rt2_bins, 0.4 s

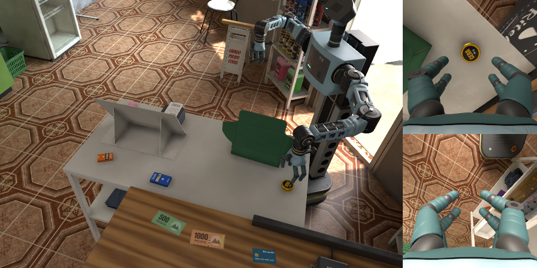R 307 -342 1008, 0 2 -100, 0 100 2, 36, tips 18 -27 131, 19 26 131, -19 26 131, -19 -26 131. L 469 525 960, -1 0 -100, -8 100 0, 74, tips 18 45 131, 19 -45 131, -19 -45 131, -19 45 131. Base. Camera 1090 1292 2022, -19 -70 -68, -97 24 2

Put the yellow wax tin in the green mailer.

0 129 128 128 128 128 128 171 128 128 128 128 128 128 128 128 128 128 128 128 129 128 128 128 128 128 86 128 128 128 128 128 128 128 128 128 128 128 128 125 132 123
